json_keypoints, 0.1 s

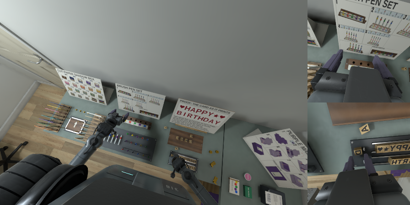R 85 -187 51, 0 0 -100, 10 -100 0, 33. L 312 300 229, 67 0 -74, 0 -100 0, 94. Base. Camera 210 14 1006, 30 8 -95, 26 -97 0
{"right": {"points": [85.0, -186.6, 170.9, 82.1, -160.2, 50.9, 87.2, -213.0, 50.9]}, "left": {"points": [231.2, 300.4, 317.8, 311.7, 243.3, 228.9, 311.9, 357.3, 228.9]}, "base": [0.0, 0.0, 0.000]}

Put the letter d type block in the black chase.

{"right": {"points": [90.1, -186.3, 172.9, 87.2, -159.8, 52.9, 92.2, -212.7, 52.9]}}
